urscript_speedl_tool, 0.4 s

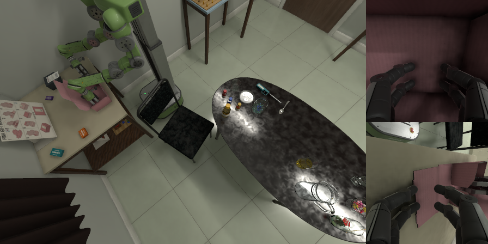R -1038 1062 893, 45 69 -57, 43 -72 -54, 29, tips 18 -24 146, 18 21 147, -18 21 146, -18 -22 147. L -883 1074 619, -1 100 0, 62 0 -79, 45, tips 18 31 147, 18 -30 146, -18 -31 147, -18 32 147. Base. Camera 1092, -12 93 34, 99 13 0

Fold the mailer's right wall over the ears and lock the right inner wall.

speedl(in_tool([0.000, 0.058, -0.019, 0.46, 0.00, 0.01]), a=5) # right
rq_move(218) # right
set_thumb([-0.001, 0.009, 0.001]) # right
set_index([0.000, 0.000, 0.000]) # right
set_middle([0.000, 0.000, 0.000]) # right
set_ring([0.000, 0.002, 0.001]) # right
speedl(in_tool([0.000, 0.000, 0.000, 0.00, 0.00, 0.00]), a=5) # left
rq_move(158) # left
set_thumb([0.000, 0.000, 0.000]) # left
set_index([0.000, -0.002, 0.000]) # left
set_middle([0.000, 0.000, 0.000]) # left
set_ring([0.000, -0.002, 0.000]) # left
set_base([0.000, 0.000, 0.002])
